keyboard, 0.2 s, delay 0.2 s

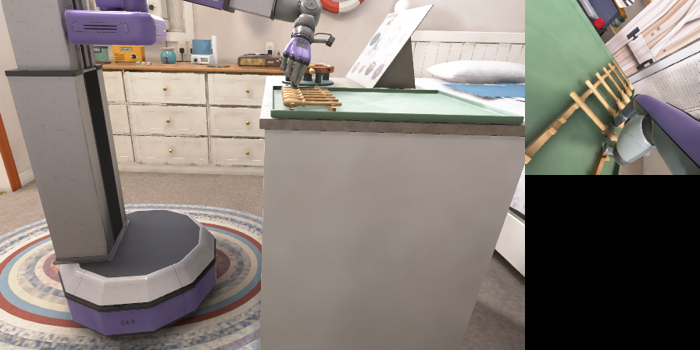R 90 128 954, -27 96 1, -4 0 -100, 1, tips 15 35 122, 15 66 123, 6 36 87, -9 31 78, -19 32 71. Base. Camera 1020, 1 39 92, 100 -2 0

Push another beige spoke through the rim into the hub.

> x1 thumb 0 2 -1 index 0 -2 -1 middle 1 -1 -2 ring 0 0 -2 little 1 0 -2
